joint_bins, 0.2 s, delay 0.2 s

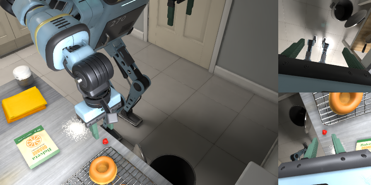R joints -5 131 15 78 129 -71 5, 537 -522 923, 0 0 -100, -8 -100 0, 40. L joints 149 9 -86 91 116 -98 85, 432 -23 1050, 0 0 -100, 0 -100 0, 110. Torso joints 321. Camera 899 -764 1468, -49 54 -69, 74 67 0

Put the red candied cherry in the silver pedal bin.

121 126 129 129 126 135 129 94 128 128 128 128 128 128 128 255 128
